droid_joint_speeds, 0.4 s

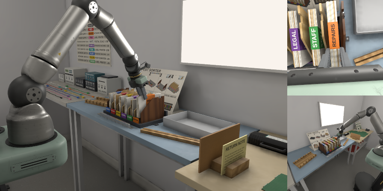R joints -8 34 11 98 -24 29 32, 638 151 955, 37 1 -93, 4 -100 0, 23. Torso joints 526. Base. Camera -140 -875 1238, 59 78 -21, 80 -61 0

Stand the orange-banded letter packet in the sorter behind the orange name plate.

[-0.05, 0.08, -0.06, 0.03, -0.04, -0.11, 0.05, 1.00, 0.000, 0.000, 0.000, 0.000]
